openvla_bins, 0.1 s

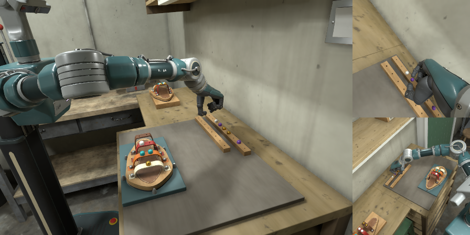R 124 -10 816, 8 91 41, 80 -31 52, 9, tips 18 30 106, 18 64 108, 6 43 74, -10 40 66, -21 39 59. Base. Camera 415, -8 -91 -41

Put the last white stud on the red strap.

136 129 137 128 128 128 24 128 128 128 128 128 128 128 128 128 128 128 128 128 128 128 128 128 128
